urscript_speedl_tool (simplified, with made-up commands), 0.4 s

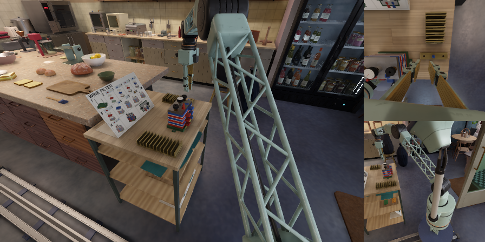R 41 447 985, 0 100 -3, 52 3 85, 32. Base. Head -16 37. Camera 1465, 0 60 80, 100 0 0

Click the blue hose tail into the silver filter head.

speedl(in_tool([0.026, 0.090, 0.152, -0.03, 0.02, -0.32]), a=5)
rq_move(209)
set_base([0.000, 0.000, 0.000])
set_head([0.00, 0.00])
